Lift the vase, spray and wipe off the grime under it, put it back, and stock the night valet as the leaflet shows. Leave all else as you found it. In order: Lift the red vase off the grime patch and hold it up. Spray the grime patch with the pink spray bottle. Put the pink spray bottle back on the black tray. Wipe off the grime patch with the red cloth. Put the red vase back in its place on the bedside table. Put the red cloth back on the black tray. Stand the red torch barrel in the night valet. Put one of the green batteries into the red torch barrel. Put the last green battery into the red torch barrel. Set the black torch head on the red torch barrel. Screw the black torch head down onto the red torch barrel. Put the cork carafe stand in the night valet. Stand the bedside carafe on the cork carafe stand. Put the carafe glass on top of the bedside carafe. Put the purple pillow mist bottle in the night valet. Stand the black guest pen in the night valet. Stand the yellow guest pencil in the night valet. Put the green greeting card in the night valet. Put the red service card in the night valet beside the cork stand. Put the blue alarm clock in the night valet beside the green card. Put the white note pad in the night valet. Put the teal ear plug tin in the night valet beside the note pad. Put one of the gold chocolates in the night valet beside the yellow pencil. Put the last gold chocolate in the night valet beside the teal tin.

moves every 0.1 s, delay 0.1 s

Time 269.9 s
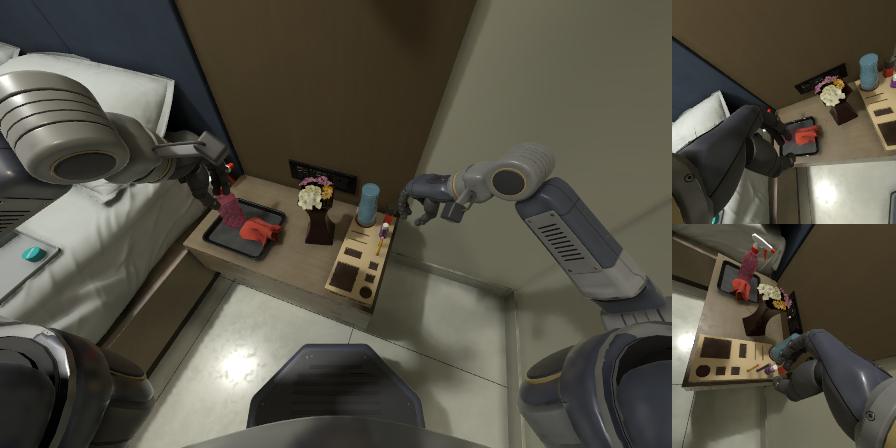C554 R539608336500600500436500577017t515531624i524563626m507563625r490540566l478539559e609590270 L440580326500600500500500400019t515470624i524436625m506436625r490460566l479461560e371554272 E500554

R515452483499512500500e512470502
R515452483499512500500e512465502
R513456484500512500500e510467501
R507473489500507500500
R502491496
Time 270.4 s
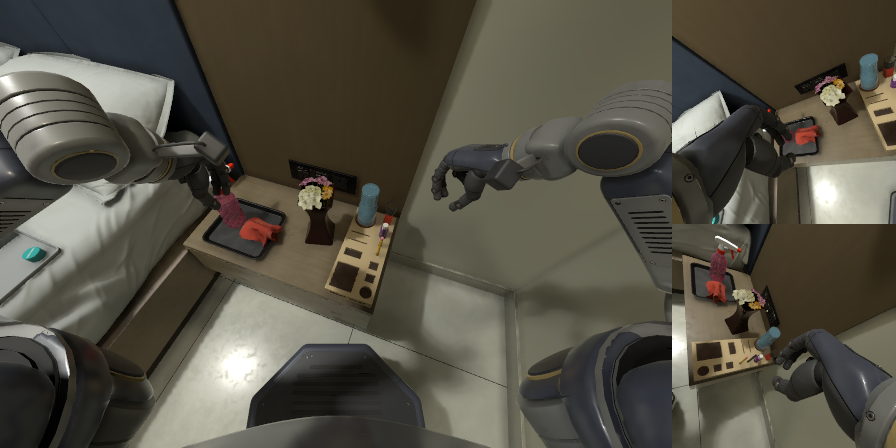C554 R547582327500600501456499590017t515531624i524563626m507563625r490540566l478539559e615574270 L440580326500600500500500400019t515470624i524436625m506436625r490460566l479461560e371554272 E500554

hold
hold
B500501501
B502505505
B504512512
